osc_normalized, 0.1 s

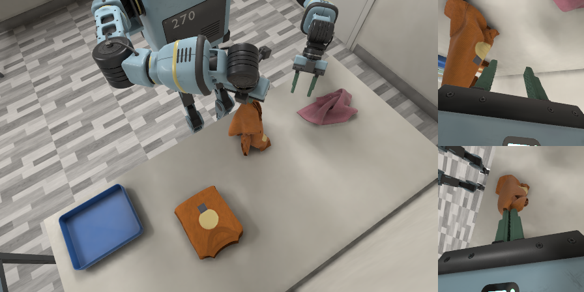R 507 -52 370, -17 24 -96, 83 56 0, 2. L 495 200 200, 40 -51 -76, 78 63 -2, 50. Base. Camera 867 -329 999, -40 17 -90, 52 85 -7

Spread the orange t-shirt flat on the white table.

[0.012, -0.018, -0.015, 0.009, 0.012, -0.003, 0.98, 0.001, -0.012, -0.006, 0.012, 0.017, 0.023, 0.09, 0.000, 0.000, 0.000]
